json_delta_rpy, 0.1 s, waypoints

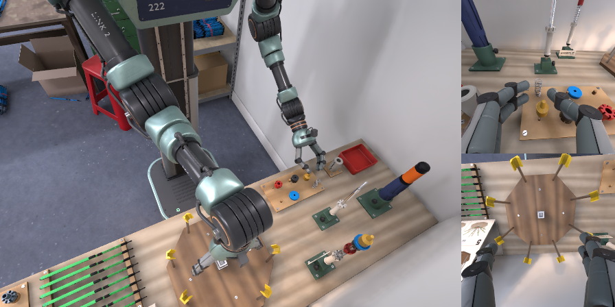R 611 -110 1038, 0 0 -100, 0 100 0, 126, tips 0 -75 146, 12 74 147, -12 74 147. L 441 343 853, 91 -8 -41, -8 -100 0, 28, tips 0 23 145, 12 -22 147, -12 -22 147. Base. Camera 709 -212 1633, -47 32 -82, 44 89 9

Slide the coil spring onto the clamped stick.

{"right": {"position": {"x": 0.2, "y": 0.8, "z": -0.1}, "rotation": {"roll": 0.0, "pitch": -0.1, "yaw": 0.0}}, "left": {"position": {"x": 37.9, "y": -2.9, "z": -23.0}, "grip": 0.16, "thumb": {"thumb_x": 0.0, "thumb_y": -3.1, "thumb_z": 0.0}, "index": {"index_x": 0.0, "index_y": 4.0, "index_z": 0.0}, "middle": {"middle_x": 0.0, "middle_y": 4.0, "middle_z": 0.0}}, "base": {"forward": 0.3, "left": 0.1, "turn_left": 0.0}}
